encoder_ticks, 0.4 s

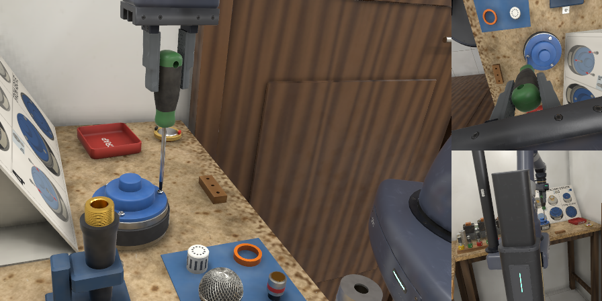R joints 8 25 89 0 66 -134, 477 -61 223, -1 0 -100, 81 58 0, 33. Torso joints 517. Camera 401 496 392, -1 -91 -42, -99 -3 11
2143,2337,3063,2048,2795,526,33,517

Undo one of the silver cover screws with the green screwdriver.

2142,2337,3057,2049,2802,1061,23,518
